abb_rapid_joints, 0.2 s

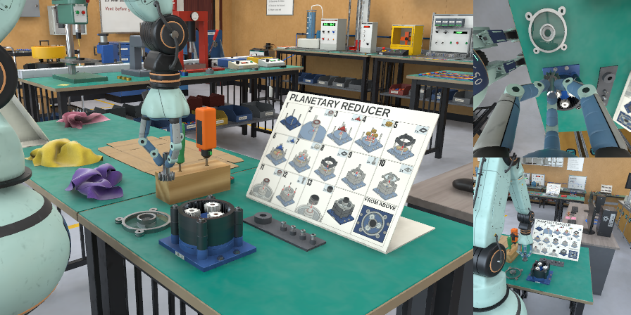R joints 5 13 136 3 27 29, 329 -27 171, -1 2 -100, 79 -61 -2, 8, tips 0 -13 146, 11 6 146, -10 6 146. Torso joints 319. Base. Camera -205 -858 452, 63 73 -27, 75 -66 0
MoveAbsJ [5.5,13.3,135.6,3.3,27.5,29.0], vmax, fine, tool0;
g_MoveTo 8.2;
Set_thumb [0.0,-12.6,145.6];
Set_index [10.8,6.0,146.1];
Set_middle [-9.8,5.7,145.9];
Set_torso [319.2];
Set_base [0.0,0.0,0.0];

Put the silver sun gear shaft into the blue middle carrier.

MoveAbsJ [13.6,15.5,131.3,2.0,29.5,24.8], vmax, fine, tool0;
g_MoveTo 9.8;
Set_thumb [0.0,6.9,134.0];
Set_index [-14.0,-9.0,127.4];
Set_middle [13.9,-7.5,128.1];
Set_base [0.2,-0.1,0.0];
